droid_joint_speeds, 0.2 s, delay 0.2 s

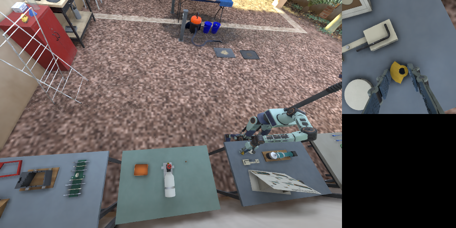R joints 37 64 -47 84 70 57 81, 335 -530 847, 25 -3 -97, -16 -99 -1, 45. Torso joints 387. Base. Camera 455 -1507 2117, -45 13 -88, 10 99 10

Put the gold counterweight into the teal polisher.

[-0.11, -0.21, -0.16, 0.08, -0.12, 0.15, 0.09, 0.75, 0.000, 0.000, 0.000, 0.00]
